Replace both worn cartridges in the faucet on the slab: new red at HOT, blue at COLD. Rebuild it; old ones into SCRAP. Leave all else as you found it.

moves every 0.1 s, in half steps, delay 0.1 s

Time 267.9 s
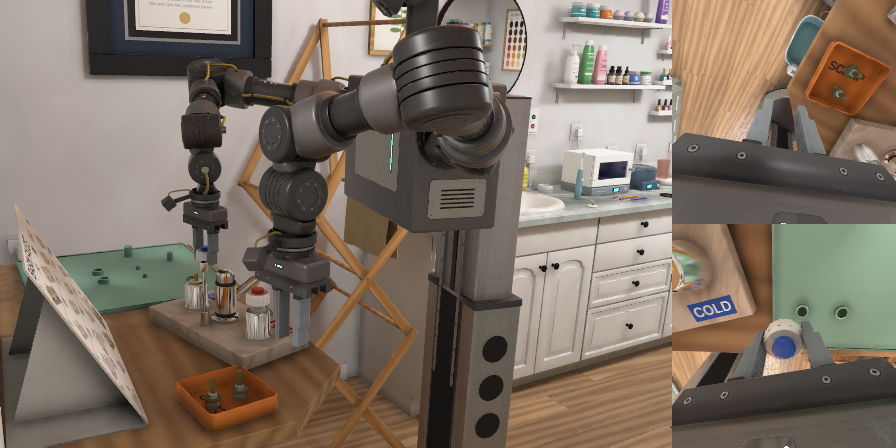C513 R430613614500600500430500572043e423516668 L486599477500600500430500572028e528504441

R505462406
R503462408e500470413
R502468415e503472420
R503476422
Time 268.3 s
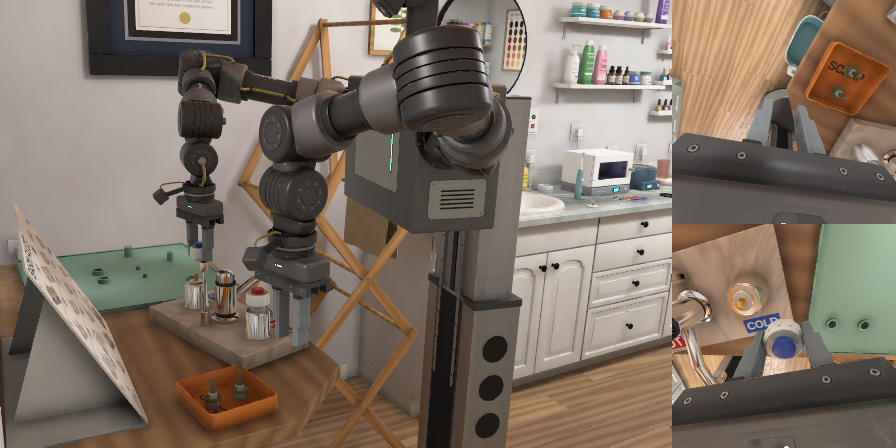C513 R431606597500600500430500572043e422512654 L486599477500600500430500572028e528504441

R502490437
R502504451
R502516473
R500522490
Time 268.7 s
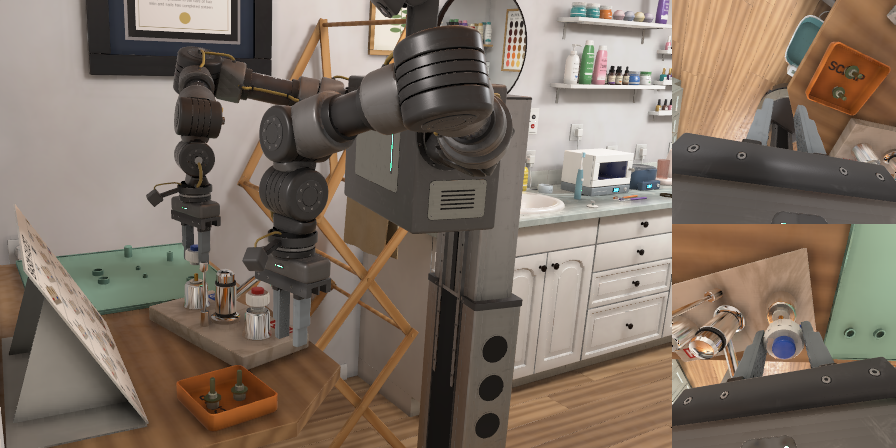C513 R431605584500600500430500572043e423511639 L486599477500600500430500572028e528504441

R500516498
hold
hold
hold
R500500502
